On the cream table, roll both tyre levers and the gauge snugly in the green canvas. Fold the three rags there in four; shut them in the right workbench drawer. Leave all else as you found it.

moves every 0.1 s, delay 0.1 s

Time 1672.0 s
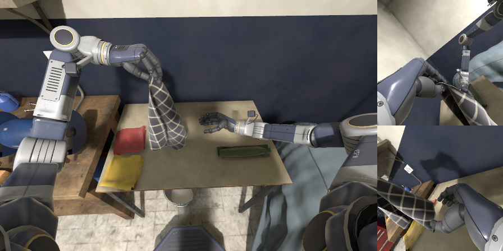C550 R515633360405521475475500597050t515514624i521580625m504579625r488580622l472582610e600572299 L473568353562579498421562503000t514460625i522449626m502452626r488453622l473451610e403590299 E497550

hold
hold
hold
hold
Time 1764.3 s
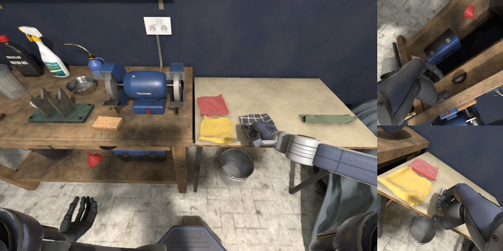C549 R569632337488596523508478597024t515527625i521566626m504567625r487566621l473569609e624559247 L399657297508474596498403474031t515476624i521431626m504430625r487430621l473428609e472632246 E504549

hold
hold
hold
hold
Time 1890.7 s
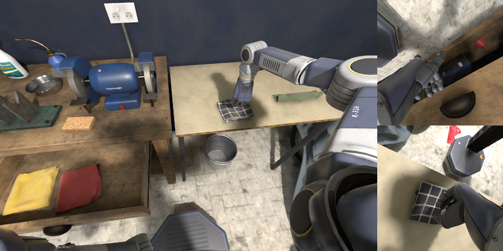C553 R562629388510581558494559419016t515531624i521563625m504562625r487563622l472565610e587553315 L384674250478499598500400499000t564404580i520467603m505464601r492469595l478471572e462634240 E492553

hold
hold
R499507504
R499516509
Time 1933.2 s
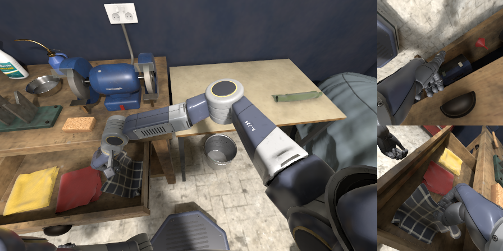C553 R425645304512599502402512486000t516535625i520551626m504549626r488547622l472559609e518572320 L385675250478499597500400499000t564404580i520467603m505464601r492469595l478471572e462634240 E492553

R492508498500500498500
R492508498500500498500
R492508498
R492509498501500498500e485502492
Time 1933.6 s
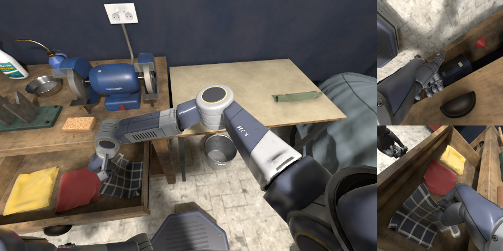C553 R421649304515599502402515486000t516535625i520551626m504549626r488547622l472559609e513575317 L385675250478499597500400499000t564404580i520467603m505464601r492469595l478471572e463634240 E492553

R492509498501500497500e484501491
R492509498501500498500
R493510498501500498500
R493509498500500497500
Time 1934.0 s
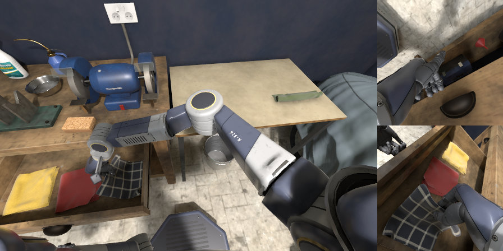C553 R417653304519598503403519486000t516535625i520551626m504549626r488547622l472559609e507576314 L385675250478499597500400499000t564404580i520467603m505464601r492469595l478471572e463634240 E492553

R492509497500500497500
R492509497501500498500
R492509498501500498500
R493509499501500498500
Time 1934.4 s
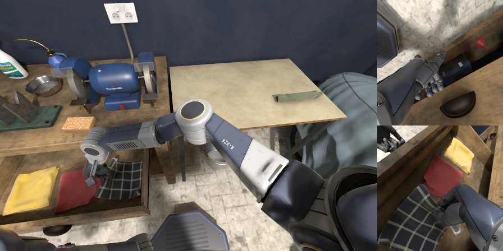C553 R414657303524597503404524486000t516535625i520551626m504549626r488547622l472559609e500579308 L385675250478499597500400499000t564404580i520467603m505464601r492469595l478471572e463634240 E492553

R494509498
R494509498500500499500
R494509498500500499500
R494509498501500499500
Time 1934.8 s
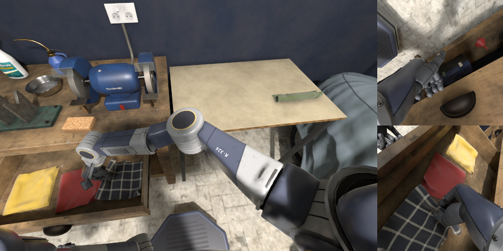C553 R411661303526597503404526486000t516535625i520551626m504549626r488547622l472559609e496581303 L385675250478499597500400499000t564404580i520467603m505464601r492469595l478471572e463634240 E492553

R494509498501500499500
R496508498
R497506499500500500500
R497505499
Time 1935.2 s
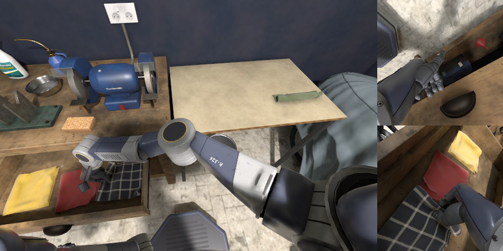C553 R409665302527596504405527487000t516535625i520551626m504549626r488547622l472559609e492584297 L385675250478499597500400499000t564404580i520467603m505464601r492469595l478471572e463634240 E492553

R497505498
hold
R500501500
hold
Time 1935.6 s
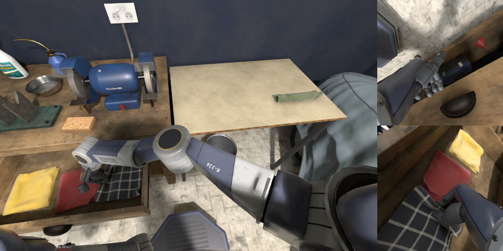C553 R407667302527596504405527487000t516535625i520551626m504549626r488547622l472559609e490585295 L385675250478499598500400499000t564404580i520467603m505464601r492469595l478471572e463634240 E492553

hold
R501499499
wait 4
R501499499500500504500t501522491l500501500
R501498499499500507500t501513495i500495498m500501498r499508501l500505501
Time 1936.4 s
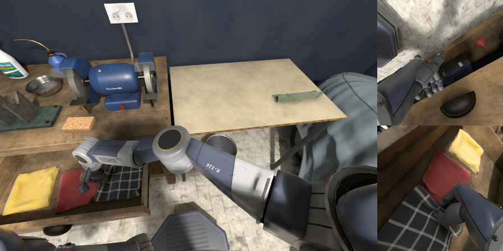C553 R407667302526596504405527487000t516535625i520551626m504549626r488547622l472559609e491585296 L385675250478499598500400499000t564404580i520467603m505464601r492469595l478471572e463634240 E492553

R501497500498500509500t499496499i501512501m500512500r499519501l499511501
R501497499498500509500t499486500i501521500m500520501r499523501l500515501e516500517
R501498498499500509500t499483500i501521499m500517499r501516500l500512500
R500498498499500509500i500514499m500513499r501509499l501507499
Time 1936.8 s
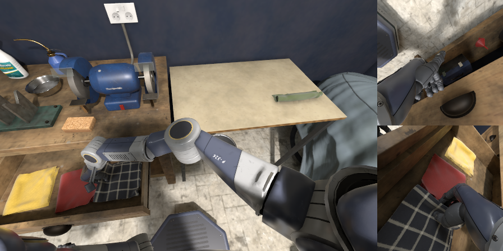C553 R407666302514599502402514486021t515528624i521565626m504563627r486567623l471571610e498585303 L385675250478499598500400499000t564404580i520467603m505464601r492469595l478471572e463634240 E492553

R500497499498500509500t500495500i500505499m500507499r501505499
R500497499498500508500i500501500l501501500
R500497499499500507500
R499497499499500508500
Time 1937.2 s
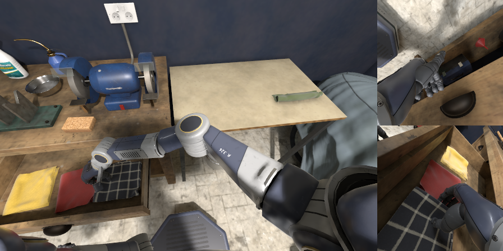C553 R405665301501600500401501486038t515520624i521574625m504573625r488573622l472576609e504588307 L385675250478499598500400499000t564404580i520467603m505464601r492469595l478471572e463634240 E492553

R499498499499500508500
R500498499499500507500
hold
R501499499
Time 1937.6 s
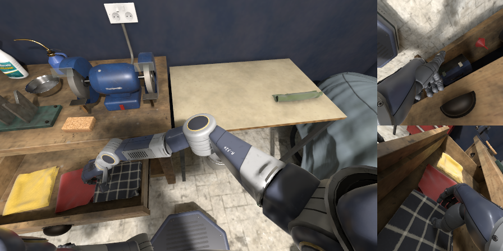C553 R404664302491600499401490486038t515520624i521574625m504573625r488574622l473576609e508590309 L385675250478499598500400499000t564404580i520467603m505464601r492469595l478471572e463634240 E492553

hold
hold
R501499499500500501500
hold
hold
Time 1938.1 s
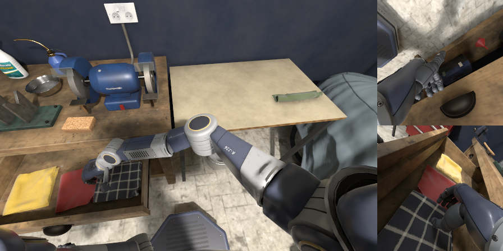C553 R404664301490599499402490486038t515520624i521574625m504573625r488574622l473576609e508591309 L385675250478499598500400499000t564404580i520467603m505464601r492469595l478471572e463634240 E492553

R501493500
R501487500
R501485500
R502485499e500488506
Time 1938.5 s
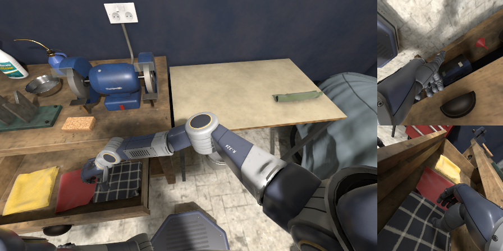C553 R404661301490599499402489486038t515520624i521574625m504573625r488574622l473576609e509588311 L385675250478499598500400499000t564404580i520467603m505464601r492469595l478471572e463634240 E492553

R502485499
R503484499500501500500
R510480500500501499500
R517475502500500498500
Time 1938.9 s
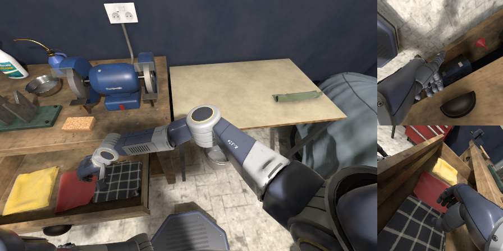C553 R406653301490600499401490487038t515520624i521574625m504573625r488574622l473576609e511583314 L385675250478499598500400499000t564404580i520467603m505464601r492469595l478471572e463634240 E492553

R522473503500500497500
R523473503500500497500e517478514
R521473502500500498500e515479512
R521474502500500498500e518480511
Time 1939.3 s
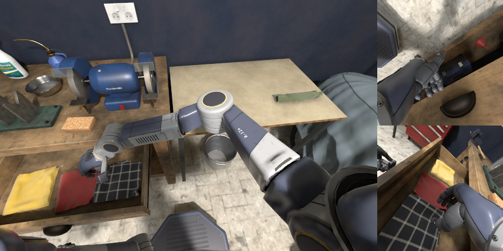C553 R414643303493600499401493487038t515520624i521574625m504573625r488574622l473576609e519574320 L385675250478499598500400499000t564404580i520467603m505464601r492469595l478471572e462634240 E492553

R523479502500500497500
R524484502
R524487502500500498500
R525487502501500498500
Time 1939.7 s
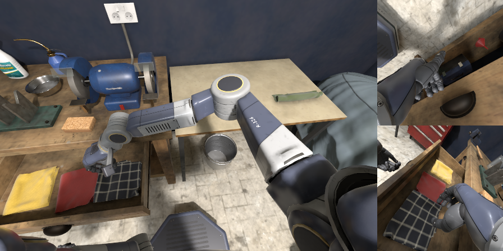C553 R424634304496600499401496487038t515520624i521574625m504573625r488574622l473576609e527568324 L385675250478499598500400499000t564404580i520467603m505464601r492469595l478471572e462634240 E492553

R525487502501499498500e521486506
R524487502500499498500
R524487502500500498500
R523487502500500498500
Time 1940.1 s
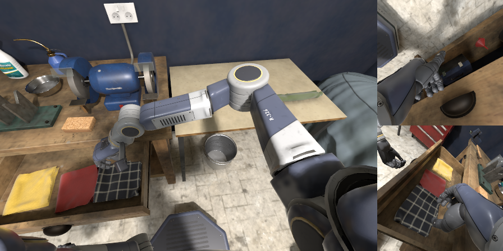C553 R435629305499600500401499487038t515520624i521574625m504573625r488574622l473576609e537562326 L385675250478499598500400499000t564404580i520467603m505464601r492469595l478471572e462634240 E492553

R514492501
R505497500
hold
R500500499
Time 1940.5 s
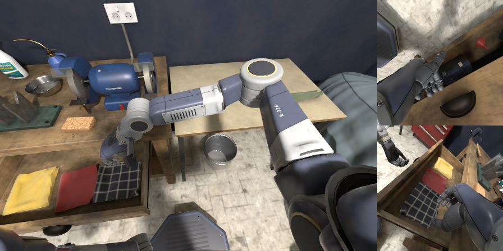C553 R440626306500600500401500487038t515520624i521574625m504573625r488574622l473576609e540561327 L385675250478499598500400499000t564404580i520467603m505464601r492469595l478471572e462634240 E492553

hold
hold
R486508497500500501500t500496500i500504500m500504500r500504500l500504500
R471517495500500503500t500488500i500512500m500513500r500513500l500512500e474512496
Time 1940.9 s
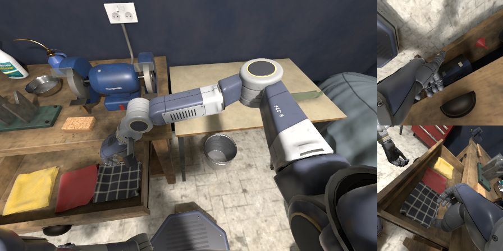C553 R437628305500600500401500487040t515519624i521574625m504574625r488574622l473577609e537563326 L384674250478499598500400499000t564404580i520467603m505464601r492469595l478471572e462634240 E492553

R465521494500500503500t500488500i500512500e469515493 Le500500500
R465520494500500503500e469518491
R465520494500500504500l500502500e469519489
R467520494500500504500e472519488
